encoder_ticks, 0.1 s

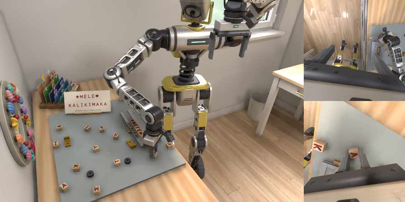R joints 56 49 -73 86 -112 79 -20, 468 -285 36, 1 0 -100, 83 -56 1, 25. L joints 137 0 -113 59 -40 98 -127, 442 -14 475, 0 0 -100, 0 -100 0, 110. Torso joints 484. Base. Camera 1157 -405 766, -83 13 -54, 15 99 0
2681,2604,1223,3026,777,2948,1819,25,3601,2048,759,2721,1596,3162,601,110,484,0,0,2048

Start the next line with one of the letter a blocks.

2681,2606,1223,3031,777,2949,1822,1,3601,2048,759,2722,1596,3162,601,110,484,0,0,2048
